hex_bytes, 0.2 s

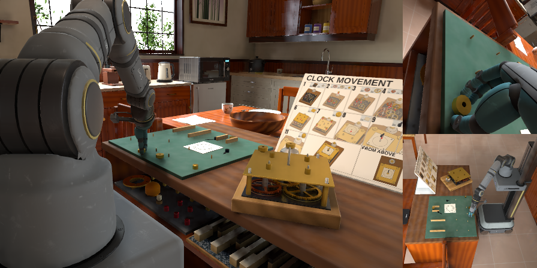R -187 301 915, 0 100 0, -11 0 99, 26, tips 12 19 104, 20 58 105, 5 57 105. Base. Camera 323, 0 26 97, 100 -1 0

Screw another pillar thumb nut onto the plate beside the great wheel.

800800800800800800C1080180C8008007E18008067CC800800800800
